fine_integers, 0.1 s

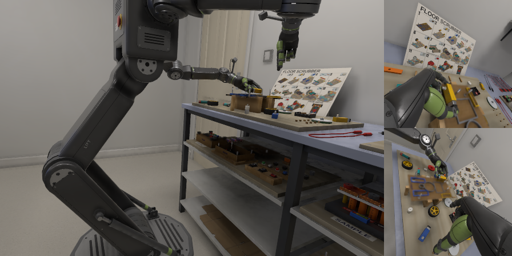R 530 -189 1046, -1 0 -100, 72 69 0, 72, tips 15 -12 123, 15 105 124, 6 43 74, -10 40 66, -21 38 60. L 678 81 949, -3 -91 -42, -100 0 6, 41, tips 14 -8 124, 14 -83 126, 7 -45 63, -10 -43 56, -22 -42 51. Base. Camera -198 -823 957, 47 86 -20, 88 -46 6
52992,-18913,104582,-12280,-28867,46,7162,1509,-1226,12300,1487,10542,12363,606,4330,7438,-1000,3991,6609,-2116,3850,6031,67817,8099,94941,15341,-14763,9169,4075,1440,-798,12441,1439,-8288,12554,671,-4458,6272,-1009,-4339,5574,-2178,-4166,5133,0,0,0

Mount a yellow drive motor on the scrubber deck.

53000,-18921,104579,-12281,-28869,45,7158,1492,-1200,12307,1484,10567,12415,608,4330,7428,-1008,4005,6594,-2065,3846,6068,67876,8148,94884,15354,-14906,9040,2582,1516,-2671,12264,1604,-6501,12357,672,-4460,6263,-1022,-4370,5547,-2135,-4164,5137,19,-1,1
